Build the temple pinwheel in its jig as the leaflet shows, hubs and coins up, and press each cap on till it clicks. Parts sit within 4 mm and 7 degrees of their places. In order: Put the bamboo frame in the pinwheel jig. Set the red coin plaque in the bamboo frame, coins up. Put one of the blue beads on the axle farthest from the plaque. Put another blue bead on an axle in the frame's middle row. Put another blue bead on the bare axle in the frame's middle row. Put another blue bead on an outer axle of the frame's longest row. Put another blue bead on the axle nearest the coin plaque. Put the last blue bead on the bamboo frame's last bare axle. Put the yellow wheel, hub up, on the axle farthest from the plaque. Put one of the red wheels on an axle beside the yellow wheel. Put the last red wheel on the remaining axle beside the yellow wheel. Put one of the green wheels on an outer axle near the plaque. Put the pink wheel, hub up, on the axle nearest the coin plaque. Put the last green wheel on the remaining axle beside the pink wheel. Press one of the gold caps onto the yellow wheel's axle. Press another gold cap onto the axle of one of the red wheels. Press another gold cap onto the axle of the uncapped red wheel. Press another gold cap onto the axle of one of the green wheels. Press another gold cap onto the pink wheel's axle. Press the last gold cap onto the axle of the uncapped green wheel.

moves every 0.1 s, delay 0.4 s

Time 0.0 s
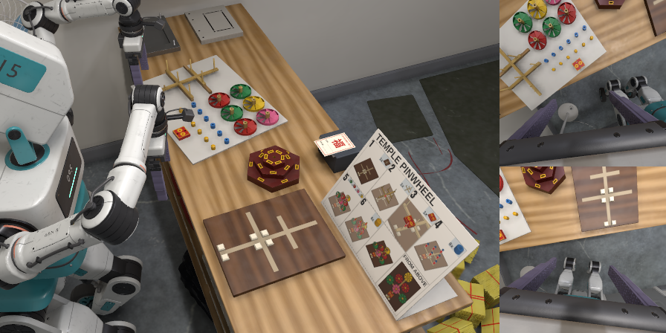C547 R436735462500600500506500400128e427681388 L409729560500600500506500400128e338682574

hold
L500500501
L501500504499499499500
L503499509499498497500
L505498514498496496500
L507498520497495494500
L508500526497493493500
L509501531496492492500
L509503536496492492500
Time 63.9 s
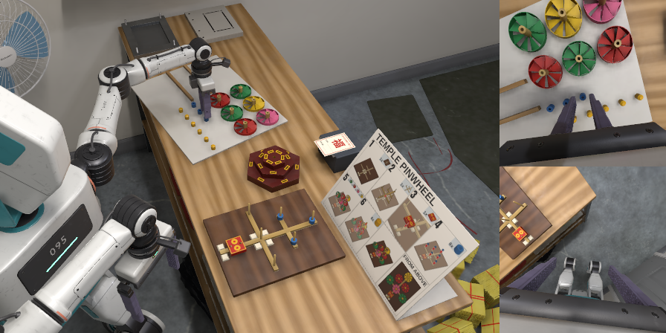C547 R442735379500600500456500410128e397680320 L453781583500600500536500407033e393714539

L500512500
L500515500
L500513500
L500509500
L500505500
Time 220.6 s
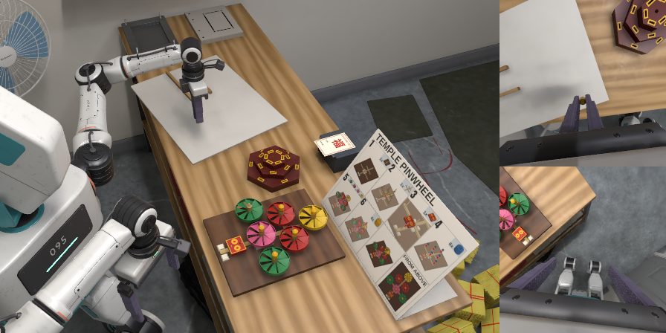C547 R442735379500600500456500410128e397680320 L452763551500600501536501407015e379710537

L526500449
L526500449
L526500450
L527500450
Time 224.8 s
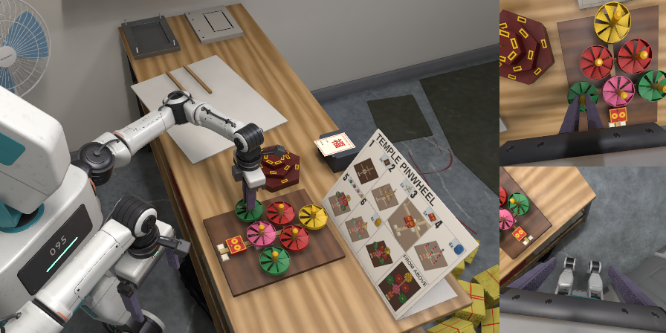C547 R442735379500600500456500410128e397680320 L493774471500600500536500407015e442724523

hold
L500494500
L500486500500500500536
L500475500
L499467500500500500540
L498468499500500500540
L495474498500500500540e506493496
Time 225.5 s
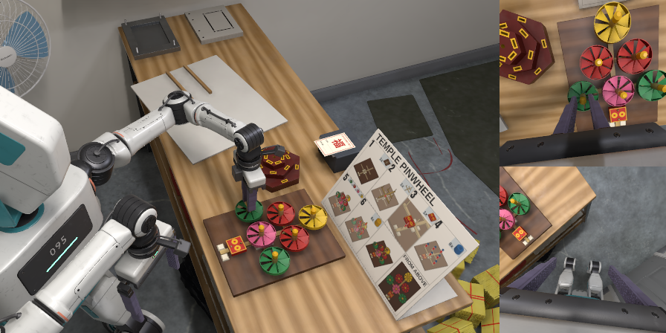C547 R442735379500600500456500410128e397680320 L492773471500600500535500407028e442724522

Re499499500 L494477498500500500540e502485499
Re499500500 L491477497500500500540e499480501
L484477494500500500540e495480502
L477480491500500500523e494482503
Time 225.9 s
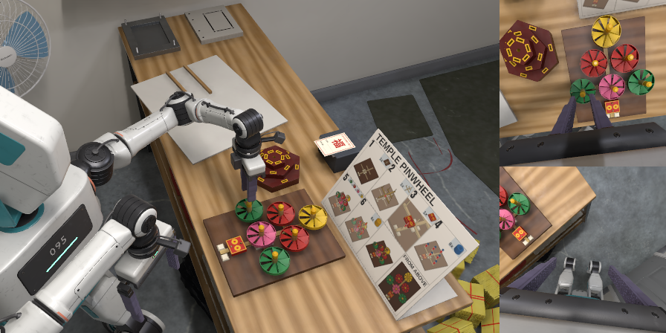C547 R442735379500600500456500410128e397680320 L492761470500600500535500407045e445724520

L479486492e494486503
L486492495e496492502
L494497497
hold
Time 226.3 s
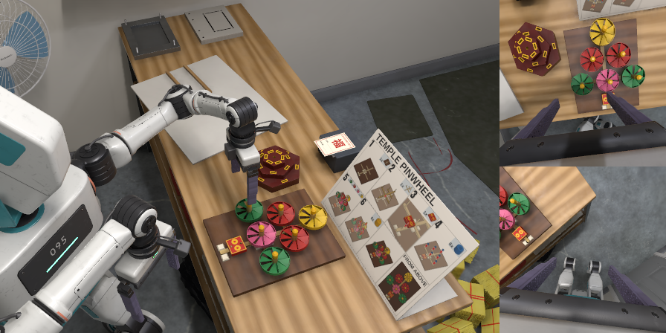C547 R442735379500600500456500410128e397680320 L487751469500600500535500406125e444716520

hold
L500500500
hold
hold
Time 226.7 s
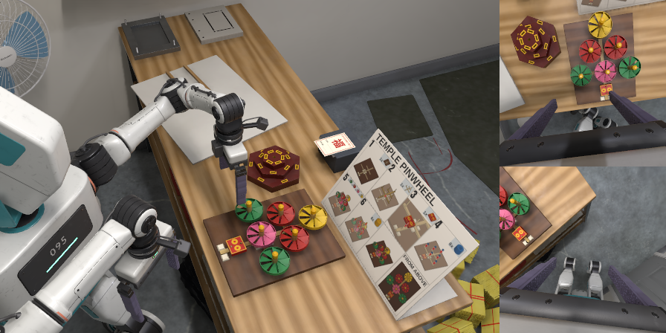C547 R442735379500600500456500410128e397680320 L481747466501600500536500407128e442712522

hold
hold
hold
hold
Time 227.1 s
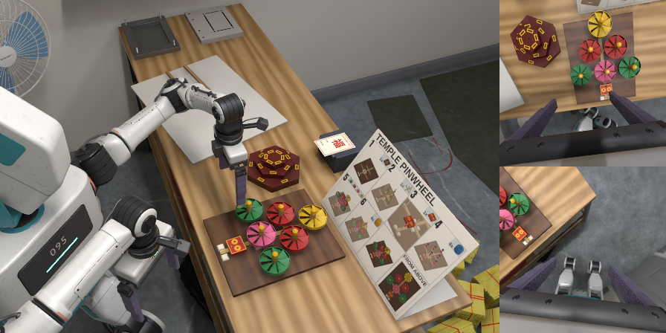C547 R442735379500600500456500410128e397680320 L481747466500600500535500406128e442712521

hold
hold
hold
hold
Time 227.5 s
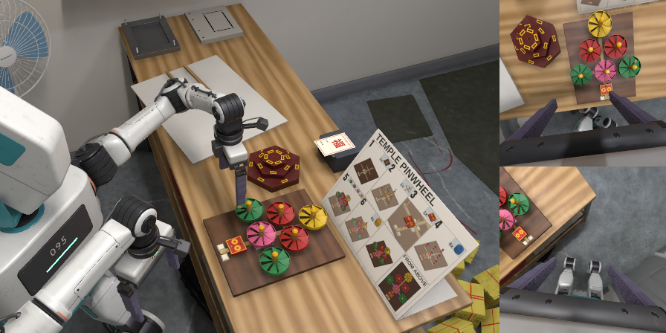C547 R442735379500600500456500410128e397680320 L481747466500600500535500406128e442712521

done
